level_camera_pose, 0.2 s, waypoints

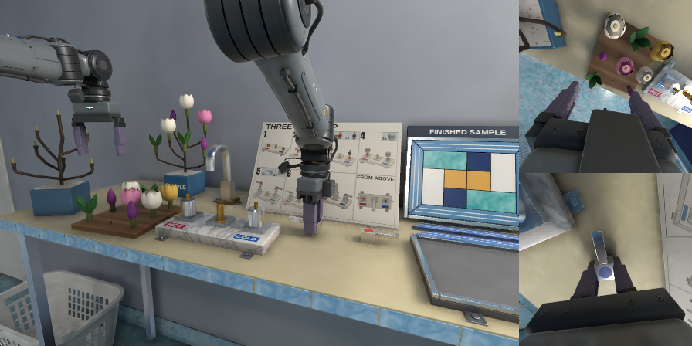R 128 251 610, 1 100 0, 53 0 85, 30. L -411 79 696, 0 100 0, 100 0 -9, 94. Base. Camera 275, 0 20 98, 100 0 0
R532563403501600500553500585030 L397520424500600500600500491094 B500500500

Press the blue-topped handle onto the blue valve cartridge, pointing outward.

R528557402500600500539500592018
